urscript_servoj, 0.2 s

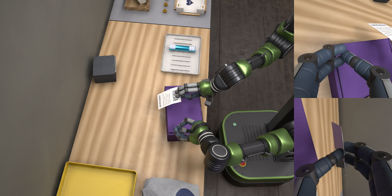R joints -38 5 104 -19 -83 35, 596 29 177, 95 1 -30, 30 1 95, 0, tips 0 -5 145, 12 8 146, -12 7 147. L joints 16 10 95 72 -96 63, 608 178 158, 55 -45 -71, -28 -89 35, 0, tips 0 5 145, 12 -4 146, -12 -3 146. Torso joints 663. Base. Camera 717 606 1186, 1 -49 -87, -100 2 -3
servoj([-0.6549, 0.0882, 1.8212, -0.3325, -1.4467, 0.6069]) # right
rq_move(255) # right
set_thumb([0.000, -0.005, 0.145]) # right
set_index([0.012, 0.008, 0.146]) # right
set_middle([-0.012, 0.007, 0.147]) # right
servoj([0.2760, 0.1665, 1.6611, 1.2638, -1.6729, 1.1002]) # left
rq_move(255) # left
set_thumb([0.000, 0.005, 0.145]) # left
set_index([0.012, -0.004, 0.146]) # left
set_middle([-0.012, -0.003, 0.146]) # left
set_torso([0.663])
set_base([0.000, 0.000, 0.0000])

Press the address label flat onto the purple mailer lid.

servoj([-0.7621, 0.0284, 1.8447, -0.3780, -1.4475, 0.7139]) # right
set_thumb([0.000, 0.003, 0.140]) # right
set_index([0.012, 0.000, 0.142]) # right
set_middle([-0.012, -0.001, 0.143]) # right
servoj([0.2083, 0.1510, 1.6691, 1.2479, -1.6078, 1.1132]) # left
set_thumb([0.000, 0.004, 0.144]) # left
set_index([0.012, -0.003, 0.145]) # left
set_middle([-0.012, -0.001, 0.146]) # left
